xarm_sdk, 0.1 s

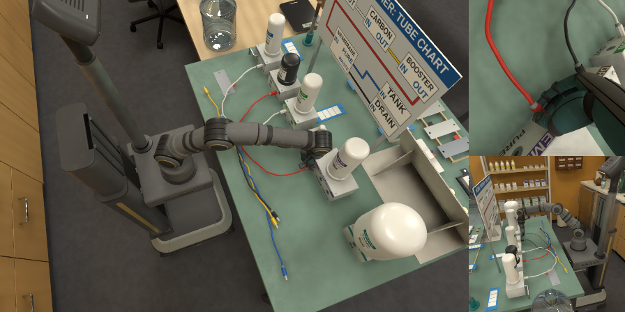R 532 -205 48, 18 -49 -85, 0 87 -50, 8, tips 15 32 103, 21 53 105, 6 53 104. Base. Camera 124 -493 1043, 14 39 -91, 94 -34 0
arm.set_servo_cartesian([531.7, -204.9, 48.0, -149.9, 8.8, -174.7])
arm.set_gripper_position(83)
arm.move_thumb(15.0, 32.3, 102.7)
arm.move_index(20.5, 53.0, 105.1)
arm.move_middle(5.6, 52.6, 104.2)
base.move(0.0, 0.0, 0.0)

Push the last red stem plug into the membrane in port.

arm.set_servo_cartesian([539.9, -208.7, 48.5, -149.6, 9.2, -175.0])
arm.set_gripper_position(0)
arm.move_thumb(15.0, 60.0, 86.9)
arm.move_index(17.3, 35.8, 97.9)
arm.move_middle(3.8, 35.2, 96.1)
base.move(0.2, -0.1, 0.0)
